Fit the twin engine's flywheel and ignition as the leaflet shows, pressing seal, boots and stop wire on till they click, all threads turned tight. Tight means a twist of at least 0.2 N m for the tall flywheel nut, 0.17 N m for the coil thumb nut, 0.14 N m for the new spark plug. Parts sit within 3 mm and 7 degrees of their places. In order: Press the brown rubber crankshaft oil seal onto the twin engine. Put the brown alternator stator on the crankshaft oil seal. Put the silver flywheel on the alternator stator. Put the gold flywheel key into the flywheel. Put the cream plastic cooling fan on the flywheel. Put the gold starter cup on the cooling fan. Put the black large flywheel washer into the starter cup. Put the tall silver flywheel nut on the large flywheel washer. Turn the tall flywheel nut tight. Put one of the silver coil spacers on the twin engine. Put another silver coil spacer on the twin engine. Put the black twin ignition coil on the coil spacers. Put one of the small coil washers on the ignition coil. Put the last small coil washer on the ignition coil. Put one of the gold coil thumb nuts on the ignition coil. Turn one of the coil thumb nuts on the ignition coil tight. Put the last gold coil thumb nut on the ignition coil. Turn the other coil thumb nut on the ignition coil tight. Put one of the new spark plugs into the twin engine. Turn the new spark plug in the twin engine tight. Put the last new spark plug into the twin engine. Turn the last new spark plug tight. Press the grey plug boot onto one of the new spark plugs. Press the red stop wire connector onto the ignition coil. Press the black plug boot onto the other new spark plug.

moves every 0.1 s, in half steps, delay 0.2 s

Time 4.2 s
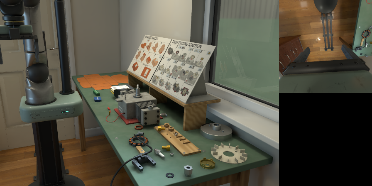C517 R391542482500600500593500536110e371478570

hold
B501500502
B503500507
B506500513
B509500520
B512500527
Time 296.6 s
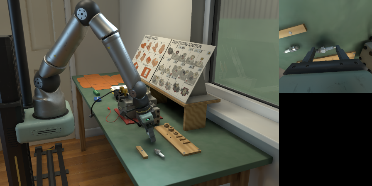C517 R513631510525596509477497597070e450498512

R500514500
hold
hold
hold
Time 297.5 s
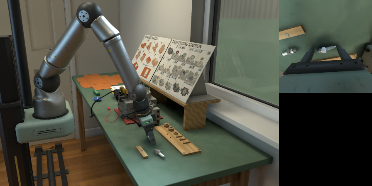C517 R513634511525596509477497597079e452500511

R492472498498494504500
R490466500492478512500
R488476506484452526500
R490486508478434534500
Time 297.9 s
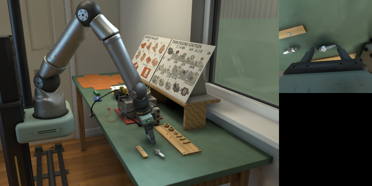C517 R512631510524597509475497597079e450498512

R490488506474428536500
R492486502468426536500
R494484500462426530500
R498482500460426524500
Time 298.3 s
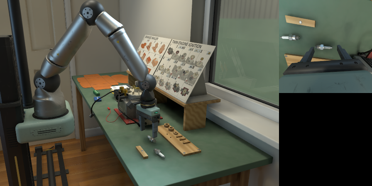C517 R510627512500600499436501577079e454498523

R500482500456426520500
R504484500454426512500
R506482502454426506500
R510482504454426500500
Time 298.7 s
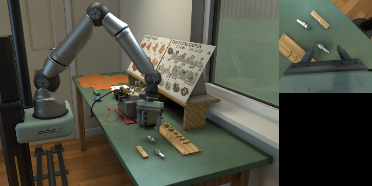C517 R509623511491593466405501530079e456499538

R512484506456430496500e478504602
R508500506466446496500e488516590
R504528506482472498500
R500534502
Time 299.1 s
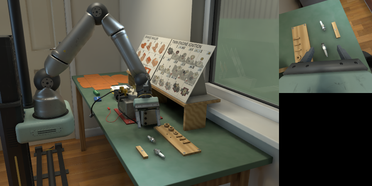C517 R511619512517576438403502475079e452499557

R500518500498498500500
hold
hold
hold
